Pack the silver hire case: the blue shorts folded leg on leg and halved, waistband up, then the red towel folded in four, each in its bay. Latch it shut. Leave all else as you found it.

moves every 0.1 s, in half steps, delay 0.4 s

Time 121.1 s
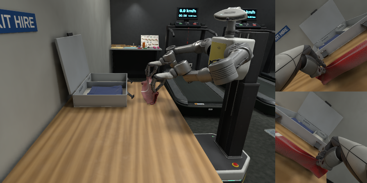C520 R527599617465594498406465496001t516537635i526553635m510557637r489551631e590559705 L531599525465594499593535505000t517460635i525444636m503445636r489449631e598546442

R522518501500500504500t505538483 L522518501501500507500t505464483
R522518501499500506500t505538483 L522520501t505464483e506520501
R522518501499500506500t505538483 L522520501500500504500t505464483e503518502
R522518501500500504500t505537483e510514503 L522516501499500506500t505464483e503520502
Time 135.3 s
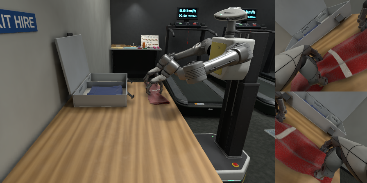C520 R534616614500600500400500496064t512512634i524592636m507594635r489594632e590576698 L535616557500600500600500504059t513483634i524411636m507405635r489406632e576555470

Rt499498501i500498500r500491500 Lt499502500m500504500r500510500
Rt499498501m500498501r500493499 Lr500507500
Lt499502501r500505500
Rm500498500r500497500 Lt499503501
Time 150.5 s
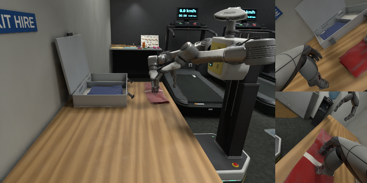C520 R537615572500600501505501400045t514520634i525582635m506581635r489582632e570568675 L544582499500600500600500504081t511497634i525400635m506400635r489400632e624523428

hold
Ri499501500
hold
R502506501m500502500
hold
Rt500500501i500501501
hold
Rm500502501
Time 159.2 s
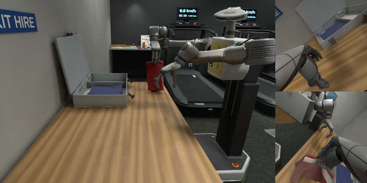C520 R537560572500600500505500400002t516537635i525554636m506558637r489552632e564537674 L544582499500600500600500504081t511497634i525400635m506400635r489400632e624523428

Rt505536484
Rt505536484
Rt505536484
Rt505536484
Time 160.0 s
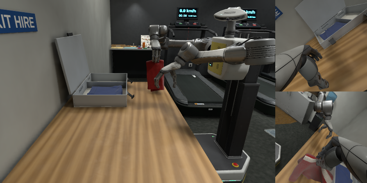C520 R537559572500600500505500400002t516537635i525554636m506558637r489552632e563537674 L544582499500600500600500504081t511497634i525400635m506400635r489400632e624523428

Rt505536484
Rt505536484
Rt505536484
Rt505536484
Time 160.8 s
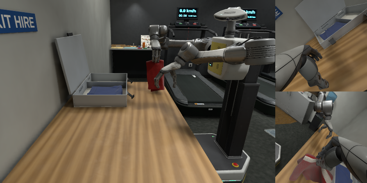C520 R537559572500600500505500400002t516538635i525554636m506558637r489552632e563537674 L544582499500600500600500504081t511497634i525400635m506400635r489400632e624523428

Rt505536484
Rt505536484
Rt505536484
Rt505536484
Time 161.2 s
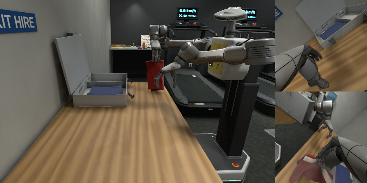C520 R537559572500600500505500400002t516538635i525554636m506558637r489552632e563537674 L544582499500600500600500504081t511497634i525400635m506400635r489400632e624523428

Rt505536484
Rt505536484
Rt505536484
Rt505536484
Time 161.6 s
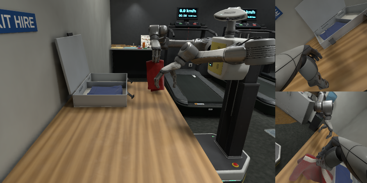C520 R537559572500600500505500400002t516538635i525554636m506558637r489552632e563537674 L544582499500600500600500504081t511497634i525400635m506400635r489400632e624523428

Rt505536484
Rt505536484
R501494503500504500500t505536484
R500488504500508500500t505536484
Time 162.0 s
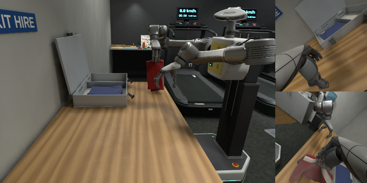C520 R537559572500600500505500400002t516538635i525554636m506558637r489552632e563537674 L544582499500600500600500504081t511497634i525400635m506400635r489400632e624523428

R498480508500514500500t505536484
R497476510500518500500t505536484e507478513
R496474511500522500500t505536484e507476513
R495472513500522500500t505536484
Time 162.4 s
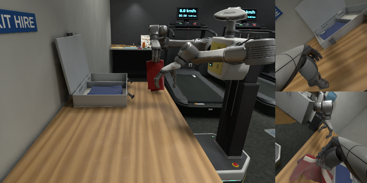C520 R537558572500600500504500400002t516538635i525554636m506558637r489552632e564536674 L544582499500600500600500504081t511497634i525400635m506400635r489400632e624523428

R492474514500522500500t505536484
R491476516499522502500t505536484
R492478514499522502500t505536484
R492478514500522500500t505536484
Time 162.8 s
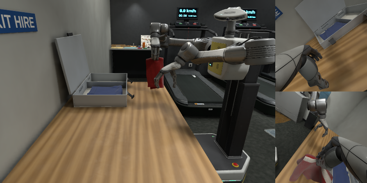C520 R536555574500600500493500400002t516538635i525554636m506558637r489552632e565532676 L544582499500600500600500504081t511497634i525400635m506400635r489400632e624523428

R491480516500522500500t505536484
R488482516499522502500t505536484
R488484516499522502500t504536484
R490484517499522502500t504536483
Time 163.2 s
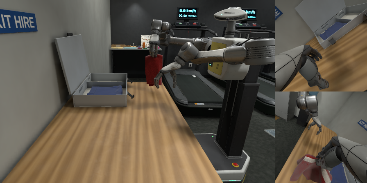C520 R533549577500600500474500403002t516538635i525554636m506559637r489552632e566528679 L544582499500600500600500504081t511497634i525400635m506400635r489400632e624523428

R490484517499522502500t504536483
R488486518499522502500t504536483
R485486519499522502500t504536483
R484486521499522502500t504536483
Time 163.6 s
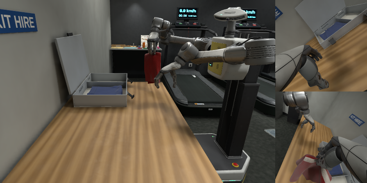C520 R531545580500600500458500409002t516538635i525554636m506559637r489552632e568526681 L544582499500600500600500504081t511497634i525400635m506400635r489400632e624523428

R484486521499522502500t504535483
R484488521499522502500t504535483
R483488522499522502500t504535483
R482488524499522502500t504535484
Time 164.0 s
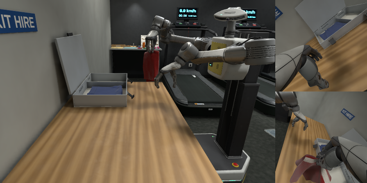C520 R527542583499600499444499417002t517539635i525554636m506559637r489552632e569523683 L544582499500600500600500504081t511497634i525400635m506400635r489400632e624523428

R482490524499522502500t504535484
R481490522499522502500t504535484
R481490522499522502500t504535484
R480492523498522503500t504535484
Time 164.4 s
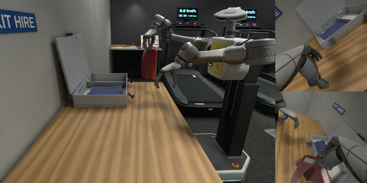C520 R523540588498600498431497428001t517539634i525555636m506559637r489552632e570522685 L544582499500600500600500504081t511497634i525400635m506400635r489400632e624523428

R478494522498522503500t504535484
R478496522499522502500t504535484
R477494524499522502500t504535484
R477494524501522503500t504535484
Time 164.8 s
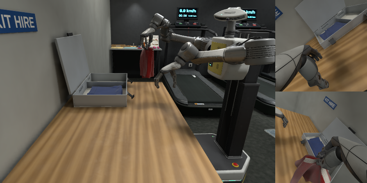C520 R518538592497600498420496441001t517539634i526555636m506559637r489552632e571521686 L544582499500600500600500504081t511497634i525400635m506400635r489400632e624523428

R476496523501522503500t504535484
R473496524500522504500t504535484
R472496526498522503500t504534484
R472496526499522502500t504534483m500485492
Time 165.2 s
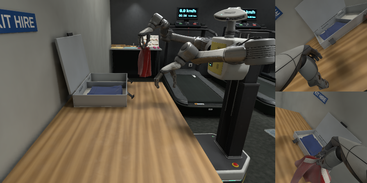C520 R513537597495600497411494455001t517539634i526555636m506559637r489552632e572520687 L544582499500600500600500504081t511497634i525400635m506400635r489400632e624523428

R470496525501522503500t504534484e497494494
R470496525500522504500t504534484
R469496526500522504500t504534484
R470498525501520503500t504534484
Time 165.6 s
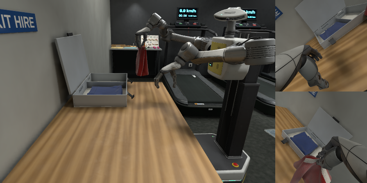C520 R506537602493600498405493470001t517540634i526555636m506559637r489552632e572520686 L544582499500600500600500504081t511497634i525400635m506400635r489400632e624523428

R475498520501516503500t504534484
R483498514499512502500t504534484
R492498509499508502500t504534484
Rt504534484
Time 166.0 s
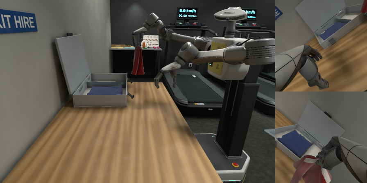C520 R499536608491600499401491486001t517540634i526555636m507559637r489552632e571519685 L544582499500600500600500504081t511497634i525400635m506400635r489400632e624523428

R501498503t504534484
Rt504534484
Rt504534484
Rt504534484
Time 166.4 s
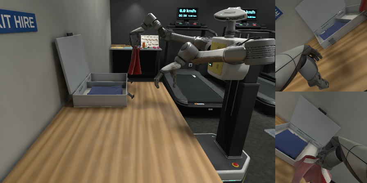C520 R494536611490600499401490495001t517540634i526555636m507559637r489552632e570519684 L544582499500600500600500504081t511497634i525400635m506400635r489400632e624523428

Rt504534484
Rt504534484
Rt504534484
Rt504534484 B503500500
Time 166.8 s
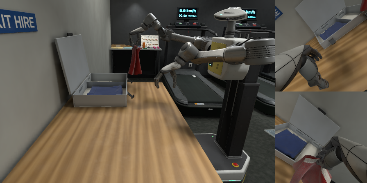C520 R494536611490599499401490496001t517540634i526555636m507559637r489552632e570519684 L544582499500600500600500504081t511497634i525400635m506400635r489400632e624523428

Rt504534484 B511500500
Rt504534484 L499500502 B521500500
Rt504534484 B532500500
Rt504534484 B540500500
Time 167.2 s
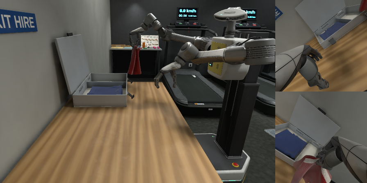C520 R494536611490599499401490496001t517540634i526555636m507559637r489552632e570519684 L544582499500600500600500504081t511497634i525400635m506400635r489400632e624523428

R499500502t504534484 B545499500
Rt504534484 B547499500
Rt504534484 B546500500
Rt504534484 B541500500
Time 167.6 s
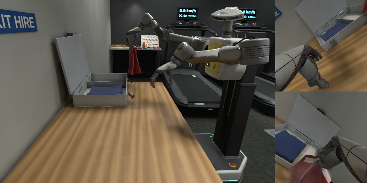C520 R486536610489599499401489496001t517540634i526555636m507559637r489552632e561519683 L536582498500600500600500504081t511497634i525400635m506400635r489400632e615523428

Rt504534484 B534500500
Rt504534484 B525500500
Rt504534484 B514500500
Rt504534484
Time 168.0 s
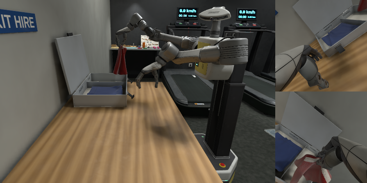C520 R465537610490599499401490496001t517540634i526555636m507559637r489552632e541519683 L515582498500600500600500504081t511497634i525400635m506400635r489400632e595523427

Rt504534484
Rt504534484
Rt504534484
Rt504534484
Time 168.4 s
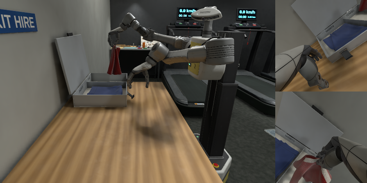C520 R453537609490600499401490496001t517540634i526555636m507559637r489552632e530519682 L504583497500600500600500504081t511497634i525400635m506400635r489400632e584523426

Rt504534484
Rt504534484
Rt504534484
Rt504534484
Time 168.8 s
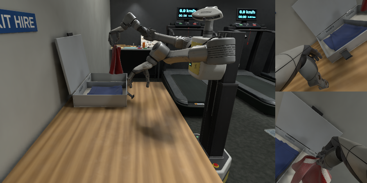C520 R455536609490599499401490496001t517540634i526555636m507559638r489552632e530519682 L504582497500600500600500504081t511497634i525400635m506400635r489400632e584523426

Rt504534484
Rt504534484
Rt504534484
Rt504534484
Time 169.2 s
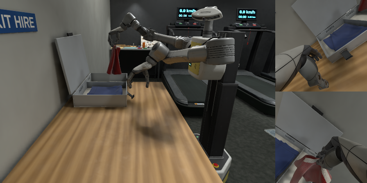C520 R454536609490599499401490496001t517540634i526555636m507559638r489552632e530519682 L504582497500600500600500504081t511497634i525400635m506400635r489400632e584523426

Rt504534484
Rt504534484
Rt504534484
Rt504534484
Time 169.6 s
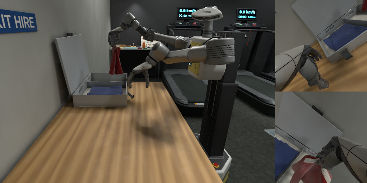C520 R454536609490599499401490496001t517540634i526555636m507559638r489552632e530519682 L504582497500600500600500504081t511497634i525400635m506400635r489400632e584523426

Rt504534484
Rt504534484
Rt504534484
Rt504534484
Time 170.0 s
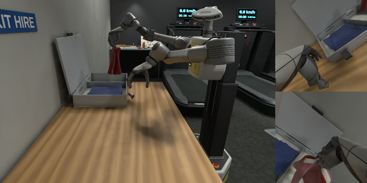C520 R454536609490599499401490496001t517540634i526555636m507559638r489552632e530519682 L504582497500600500600500504081t511497634i525400635m506400635r489400632e584523426

Rt504534484
Rt504534484
Rt504534484
Rt504534484
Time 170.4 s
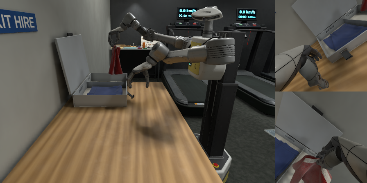C520 R454536609490599499401490496001t517540634i526555636m507559638r489552632e530519682 L504582497500600500600500504081t511497634i525400635m506400635r489400632e584523426

Rt504534484
Rt504534484
Rt504534484
Rt504534484
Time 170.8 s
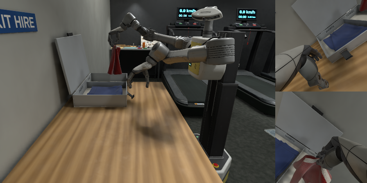C520 R454536609490599499401490496001t517540634i526555636m507559638r489552632e530519682 L504582497500600500600500504081t511497634i525400635m506400635r489400632e584523426

Rt504534484
Rt504534484
Rt504534484
Rt504534484
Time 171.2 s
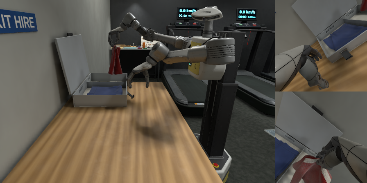C520 R454536609490599499401490496001t517540634i526555636m507559638r489552632e530519682 L504582497500600500600500504081t511497634i525400635m506400635r489400632e584523426

Rt504534484
Rt504534484
Rt504534484
Rt504534484
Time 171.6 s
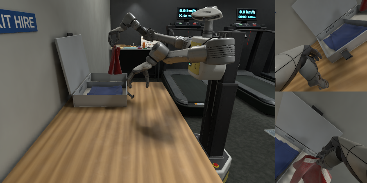C520 R454536609490599499401490496001t517540634i526555636m507559638r489552632e530519682 L504582497500600500600500504081t511497634i525400635m506400635r489400632e584523426

Rt504534484
Rt504534484
Rt504534484
Rt504534484
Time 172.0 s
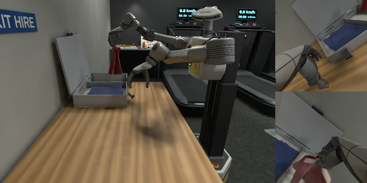C520 R454536609490599499401490496001t517540634i526555636m507559638r489552632e530519682 L504582497500600500600500504081t511497634i525400635m506400635r489400632e584523426

Rt504534484
Rt504534484
Rt504534484
Rt504534484
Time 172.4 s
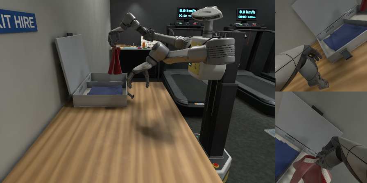C520 R454536609490599499401490496001t517540634i526555636m507559638r489552632e530519682 L504582497500600500600500504081t511497634i525400635m506400635r489400632e584523426

R503498502t504534484
R511496504t504534484
R520494505t504534484
R531494506499500497500t504534484
R539494508500500496500t504534484
